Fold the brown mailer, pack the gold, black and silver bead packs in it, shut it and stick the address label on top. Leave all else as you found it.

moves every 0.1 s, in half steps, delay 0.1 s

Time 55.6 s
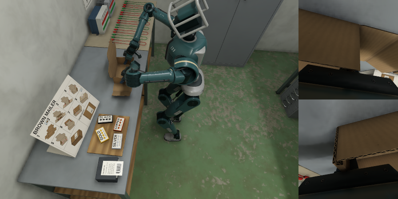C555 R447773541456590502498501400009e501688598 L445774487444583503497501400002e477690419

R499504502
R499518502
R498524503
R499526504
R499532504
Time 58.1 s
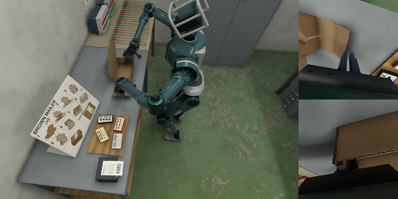C555 R447775540456590500499500400009e501689598 L449767442489595531497530405009e508694376

L498562513
R499512502 L500536533
L500514533
L500502520
hold
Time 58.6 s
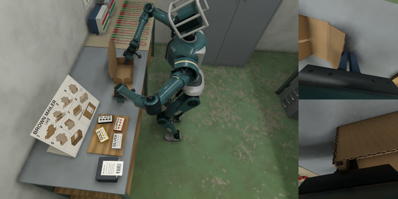C555 R447775540456590500499500400009e501689598 L449776447491594532498532405009e503696379

L499500502
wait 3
L499502502
L496502502
hold
hold
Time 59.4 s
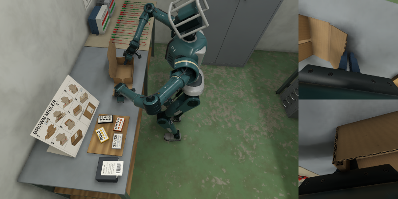C555 R447775540456590500499500400009e501689598 L449775448491594532498532405008e503696379

hold
L500498510516500499540
L500492520528500499540
L499488527521498499540
L499488537508500499532
